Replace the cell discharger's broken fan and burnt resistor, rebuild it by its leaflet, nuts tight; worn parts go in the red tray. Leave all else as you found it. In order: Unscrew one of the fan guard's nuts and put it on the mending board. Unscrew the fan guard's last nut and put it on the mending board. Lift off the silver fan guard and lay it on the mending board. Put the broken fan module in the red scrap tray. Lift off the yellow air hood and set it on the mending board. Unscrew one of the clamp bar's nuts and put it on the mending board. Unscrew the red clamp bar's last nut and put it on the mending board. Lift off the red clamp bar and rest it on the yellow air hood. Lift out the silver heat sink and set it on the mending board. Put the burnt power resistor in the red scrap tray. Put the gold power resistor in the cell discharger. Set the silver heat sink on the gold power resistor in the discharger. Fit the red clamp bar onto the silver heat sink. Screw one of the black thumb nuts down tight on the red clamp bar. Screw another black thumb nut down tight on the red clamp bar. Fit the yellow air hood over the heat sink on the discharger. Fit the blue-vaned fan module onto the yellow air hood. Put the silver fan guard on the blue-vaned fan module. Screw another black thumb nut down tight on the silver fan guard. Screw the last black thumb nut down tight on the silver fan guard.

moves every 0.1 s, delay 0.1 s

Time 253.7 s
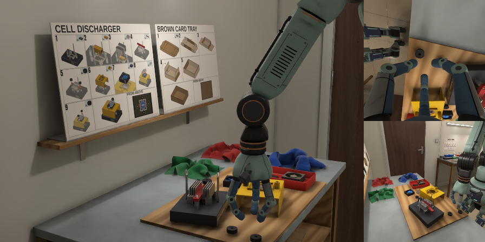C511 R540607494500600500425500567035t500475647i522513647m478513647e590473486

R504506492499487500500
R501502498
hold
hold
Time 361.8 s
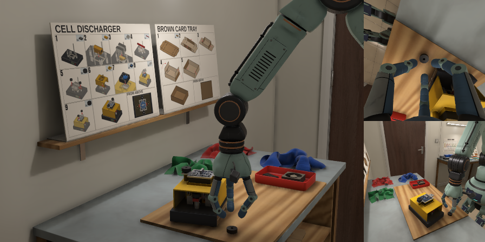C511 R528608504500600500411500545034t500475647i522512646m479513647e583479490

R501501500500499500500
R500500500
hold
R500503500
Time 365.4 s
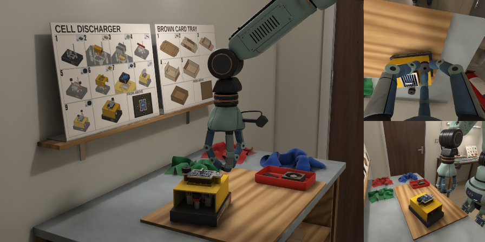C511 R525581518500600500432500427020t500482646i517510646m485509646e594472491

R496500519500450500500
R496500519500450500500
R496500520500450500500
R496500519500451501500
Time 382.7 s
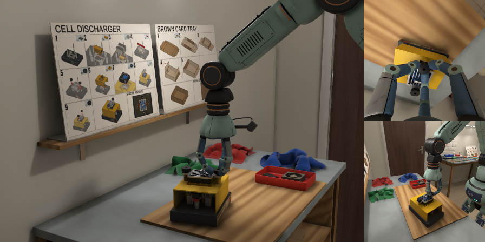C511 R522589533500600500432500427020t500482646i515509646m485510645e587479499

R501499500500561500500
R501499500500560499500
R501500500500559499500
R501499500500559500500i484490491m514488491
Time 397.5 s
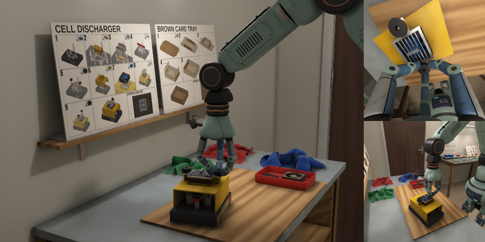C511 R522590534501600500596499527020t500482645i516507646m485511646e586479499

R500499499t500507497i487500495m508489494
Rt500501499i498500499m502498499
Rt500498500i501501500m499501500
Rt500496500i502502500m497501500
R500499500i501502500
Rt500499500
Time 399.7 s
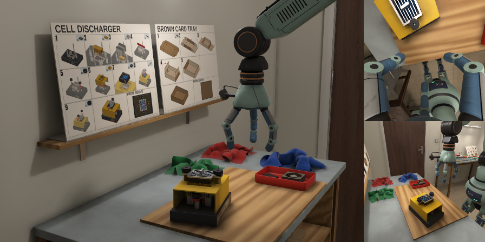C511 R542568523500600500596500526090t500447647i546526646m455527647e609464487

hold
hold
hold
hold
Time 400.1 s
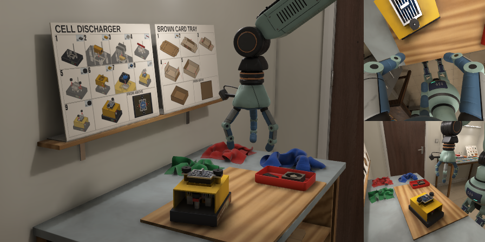C511 R542568523500600500596500526090t500447647i546526646m455527647e609464487

done
